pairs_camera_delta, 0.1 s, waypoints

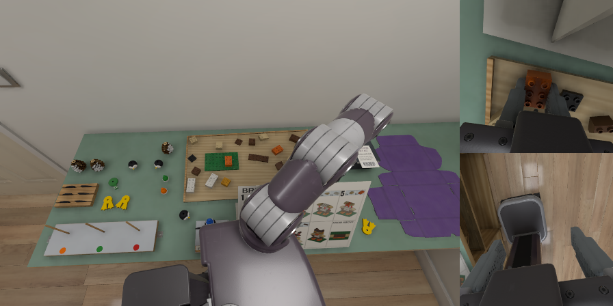R 388 491 428, 0 55 84, 16 83 -54, 94. L 361 143 907, 1 54 84, -99 10 -5, 31. Base. Head 81 57. Camera 865, 0 -55 -84

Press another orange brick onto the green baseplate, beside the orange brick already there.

R: position x=-1 y=+0 z=+0 rotation rx=+0.1 ry=+0.0 rz=+0.0 | L: position x=+0 y=+0 z=+0 rotation rx=-0.1 ry=+0.0 rz=-0.3 grip=-10 | base forward=+0 left=+0 turn_left=+0.0 | head pan=-0.1 tilt=+0.0
